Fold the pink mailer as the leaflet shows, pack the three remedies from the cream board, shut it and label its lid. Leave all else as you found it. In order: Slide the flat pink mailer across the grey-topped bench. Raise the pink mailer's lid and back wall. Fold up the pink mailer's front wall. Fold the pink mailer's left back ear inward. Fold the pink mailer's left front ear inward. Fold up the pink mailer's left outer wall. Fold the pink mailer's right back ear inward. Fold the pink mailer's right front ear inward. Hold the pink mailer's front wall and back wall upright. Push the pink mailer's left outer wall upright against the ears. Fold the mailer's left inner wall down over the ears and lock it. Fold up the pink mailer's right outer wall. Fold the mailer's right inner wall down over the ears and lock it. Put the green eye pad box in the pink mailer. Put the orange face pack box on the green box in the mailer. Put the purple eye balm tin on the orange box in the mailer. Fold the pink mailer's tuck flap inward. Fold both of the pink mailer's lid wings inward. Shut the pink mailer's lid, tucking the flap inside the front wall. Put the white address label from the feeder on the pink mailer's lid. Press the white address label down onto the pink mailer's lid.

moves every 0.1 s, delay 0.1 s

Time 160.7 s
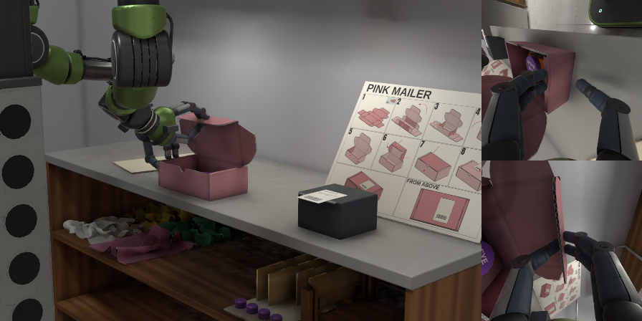C512 R475573710576501565501400501000t500493644i512509645m488509645e454526595 L451601730546571447454570554044t500531645i512470647m488470646e374527692

hold
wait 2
Rt500505498i500493497m500493497
R499501499t500499500i500499500m500499500
Rt500498500i500502500m500502500
Rt500497500i500503500m500503500
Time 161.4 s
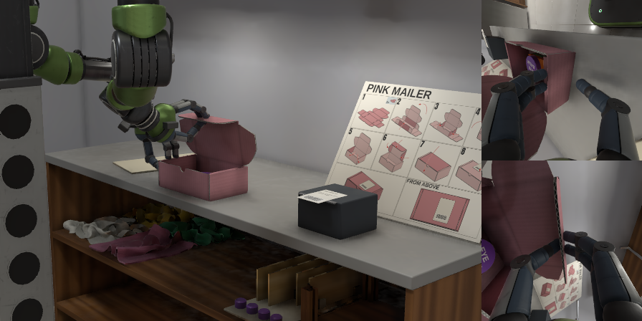C512 R475572710576504565503400502000t500493644i512509646m488509646e454526595 L451601730546571447454570554044t500531645i512470646m488470646e374527692

Rt500496500i500503499m500503499 Lm500505500
Rt500491501i500508500m500508500
Rt500482501i500518500m500518500
Rt500482501i500522500m500522500
Rt500486501i500516500m500518500
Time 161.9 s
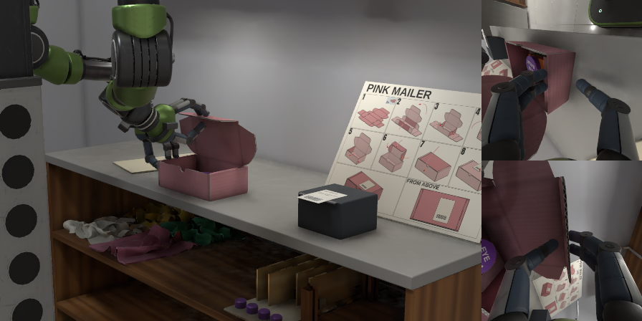C512 R475573710576504565503400503019t500483645i512519646m488519646e454526595 L451601730546571447454570554044t500531645i512470646m488470647e374527692

Ri500505500m500506500
Rm500498500
Ri500497500
Rt500499500m500496500
R499499499
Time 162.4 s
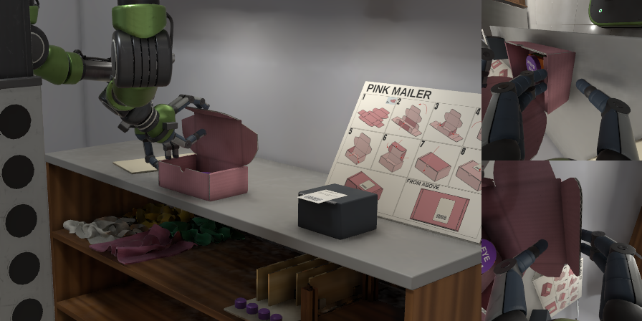C512 R474573710576504565503400503046t500470645i512533646m488532646e454526595 L451601730546571447454570554044t500531645i512470646m488470647e374527692

R493499494
R483499485m500498500 Li500507499
R481498474496494496500i500499500
R489495465489484488500m500498500
R503493463481474481500
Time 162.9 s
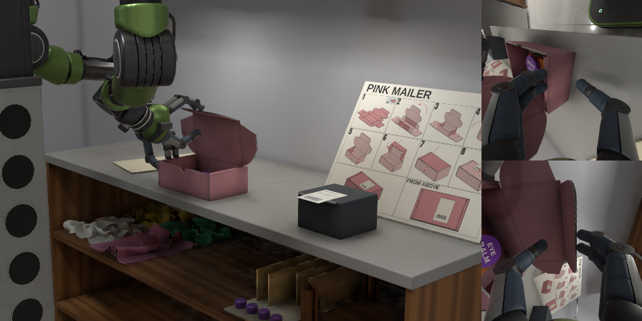C512 R471572707575504566502400503045t500469645i512531646m488530646e456526593 L451601730546571447454570554044t500531645i512470646m488470647e374527692

R516491464477467477500m500500501
R523491468475466476500m500501500 L500498498
R524491471476466476500 L499489498
R522492475477468477500 L499480499502501500500
R519492478480472479500 L498473503505504499500i500503500
